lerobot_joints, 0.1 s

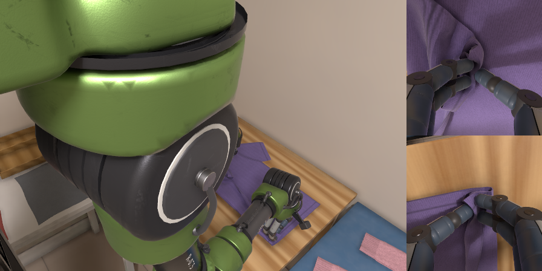R joints -11 5 86 -9 -60 -163, 531 -147 25, -13 1 -99, -99 8 13, 3, tips 0 -10 143, 12 10 145, -12 10 145. L joints -8 18 69 -8 -56 -166, 611 155 30, -13 -1 -99, 99 7 -13, 2, tips 0 9 143, 12 -9 145, -12 -10 145. Torso joints 716. Base. Camera -9 -394 819, 53 57 -63, 76 -65 5
{"right_j1.pos": -10.7, "right_j2.pos": 5.5, "right_j3.pos": 85.6, "right_j4.pos": -9.4, "right_j5.pos": -59.9, "right_j6.pos": -162.6, "right_grip.pos": 2, "right_thumb_x.pos": 0.0, "right_thumb_y.pos": -9.8, "right_thumb_z.pos": 143.1, "right_index_x.pos": 11.5, "right_index_y.pos": 9.6, "right_index_z.pos": 145.2, "right_middle_x.pos": -11.5, "right_middle_y.pos": 10.1, "right_middle_z.pos": 145.3, "left_j1.pos": -8.0, "left_j2.pos": 18.2, "left_j3.pos": 69.5, "left_j4.pos": -7.8, "left_j5.pos": -56.0, "left_j6.pos": -165.5, "left_grip.pos": 2, "left_thumb_x.pos": 0.0, "left_thumb_y.pos": 9.5, "left_thumb_z.pos": 143.4, "left_index_x.pos": 11.5, "left_index_y.pos": -9.5, "left_index_z.pos": 145.3, "left_middle_x.pos": -11.5, "left_middle_y.pos": -10.1, "left_middle_z.pos": 145.1, "t1.pos": 715.9, "forward.pos": 0.0, "left.pos": 0.0, "turn_left.pos": 0.0}

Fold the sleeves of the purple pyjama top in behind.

{"right_j1.pos": -10.6, "right_j2.pos": 6.0, "right_j3.pos": 84.8, "right_j4.pos": -9.4, "right_j5.pos": -59.7, "right_j6.pos": -162.6, "right_grip.pos": 19, "right_thumb_x.pos": 0.0, "right_thumb_y.pos": -20.9, "right_thumb_z.pos": 146.1, "right_index_x.pos": 11.5, "right_index_y.pos": 18.9, "right_index_z.pos": 146.9, "right_middle_x.pos": -11.5, "right_middle_y.pos": 18.8, "right_middle_z.pos": 146.9, "left_j1.pos": -7.9, "left_j2.pos": 18.8, "left_j3.pos": 68.7, "left_j4.pos": -7.8, "left_j5.pos": -55.8, "left_j6.pos": -165.6, "left_grip.pos": 20, "left_thumb_x.pos": 0.0, "left_thumb_y.pos": 21.0, "left_thumb_z.pos": 145.8, "left_index_x.pos": 11.5, "left_index_y.pos": -20.0, "left_index_z.pos": 147.3, "left_middle_x.pos": -11.5, "left_middle_y.pos": -18.9, "left_middle_z.pos": 147.2, "t1.pos": 715.9, "forward.pos": 0.0, "left.pos": 0.0, "turn_left.pos": 0.0}
